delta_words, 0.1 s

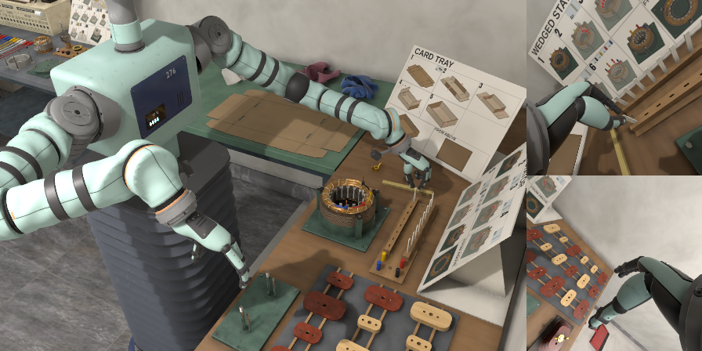R -113 599 541, 0 100 0, 85 0 -52, 81, tips 13 -10 103, 18 89 104, 3 90 105. L 360 884 1062, 5 100 -3, -89 6 44, 1, tips 12 -30 105, 13 -49 106, 5 -37 62. Base. Camera 1765, -4 61 79, 100 7 0

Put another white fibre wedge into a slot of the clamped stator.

R right 0t500500500 L down 10 tipaway 0 close 1t500494499i501507499m500500500 B500500500
